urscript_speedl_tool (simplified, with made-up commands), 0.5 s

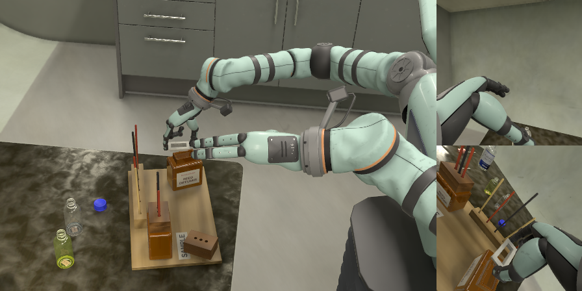R -59 945 1278, 2 100 -2, -96 1 -26, 31, tips 13 14 104, 13 77 106, 5 37 58. L 30 533 716, -59 54 60, 80 33 50, 81, tips 13 10 103, 18 -89 104, 3 -89 105. Camera 1843, 2 60 80, 100 -3 0

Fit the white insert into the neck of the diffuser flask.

right: speedl(in_tool([-0.024, -0.031, 0.030, 0.02, 0.01, -0.51]), a=5)
right: rq_move(169)
right: set_thumb([0.000, 0.000, 0.000])
right: set_index([0.000, 0.000, 0.000])
right: set_middle([0.000, 0.000, 0.000])
left: speedl(in_tool([0.000, 0.000, 0.000, 0.00, 0.00, 0.00]), a=5)
left: rq_move(0)
left: set_thumb([0.000, 0.000, 0.000])
left: set_index([0.000, 0.000, 0.000])
left: set_middle([0.000, 0.000, 0.000])
